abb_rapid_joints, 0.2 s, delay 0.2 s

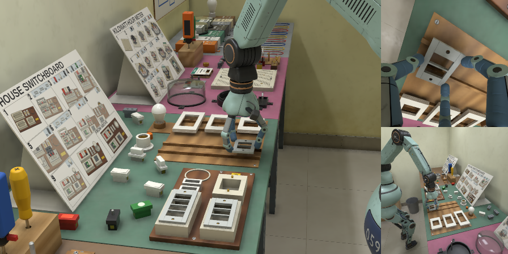R joints 67 46 96 12 35 -52, 187 -499 35, 1 -2 -100, 91 -42 2, 67, tips 0 -46 147, 33 20 146, -33 21 147. Torso joints 285. Base. Camera 571 689 611, -19 -90 -39, -98 22 -3
MoveAbsJ [66.9,45.7,96.3,12.4,34.6,-51.7], vmax, fine, tool0;
g_MoveTo 66.8;
Set_thumb [0.0,-46.2,146.9];
Set_index [33.3,20.3,146.0];
Set_middle [-33.1,20.7,147.0];
Set_torso [284.5];
Set_base [0.0,0.0,0.0];

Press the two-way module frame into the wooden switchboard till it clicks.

MoveAbsJ [61.1,35.5,106.4,11.5,34.0,-44.9], vmax, fine, tool0;
g_MoveTo 52.2;
Set_thumb [0.0,-31.8,144.3];
Set_index [28.1,13.1,144.1];
Set_middle [-25.1,10.5,144.2];
Set_base [0.0,0.1,0.0];
